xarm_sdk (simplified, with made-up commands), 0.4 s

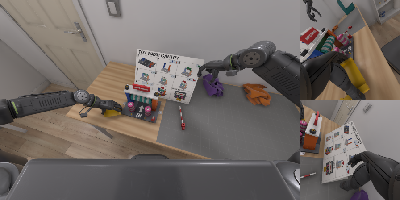R 502 -280 255, 0 0 -100, 82 57 0, 52, tips 13 7 105, 20 71 106, 6 72 105, -8 34 55, -18 33 50. L 404 237 53, 1 -3 -100, -15 99 -3, 81, tips 13 16 100, 18 -94 101, 3 -94 103, -11 -94 100, -24 -86 87. Base. Head 0 56. Camera 124 0 621, 55 0 -83, 1 -100 0
right.set_servo_cartesian([501.8, -280.0, 255.0, 179.9, 0.0, 124.7])
right.set_gripper_position(546)
right.move_thumb(12.8, 7.0, 104.8)
right.move_index(19.8, 71.2, 105.6)
right.move_middle(5.5, 71.5, 105.2)
right.move_ring(-8.1, 33.8, 55.4)
right.move_little(-17.9, 32.6, 49.7)
left.set_servo_cartesian([403.6, 237.1, 53.3, -178.3, 0.6, -171.2])
left.set_gripper_position(850)
left.move_thumb(13.5, 16.3, 100.3)
left.move_index(17.9, -94.2, 101.4)
left.move_middle(3.4, -93.8, 103.2)
left.move_ring(-10.6, -93.7, 100.4)
left.move_little(-23.6, -86.2, 86.7)
base.move(0.0, 0.0, 0.0)
head.move(0.3, 56.4)

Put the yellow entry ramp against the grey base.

right.set_servo_cartesian([501.7, -279.8, 255.4, 179.9, 0.0, 124.7])
right.set_gripper_position(545)
right.move_thumb(12.8, 7.2, 104.8)
right.move_index(19.8, 71.4, 105.6)
right.move_middle(5.5, 71.7, 105.2)
right.move_ring(-8.1, 33.8, 54.8)
right.move_little(-17.7, 32.6, 49.8)
left.set_servo_cartesian([335.5, 138.4, 54.3, -178.0, 0.4, -190.7])
left.move_thumb(9.3, 1.8, 103.7)
left.move_index(17.7, -79.5, 105.6)
left.move_middle(3.6, -86.2, 104.2)
left.move_ring(-9.7, -87.7, 102.4)
left.move_little(-23.6, -86.1, 86.8)
base.move(0.2, 0.1, 0.0)
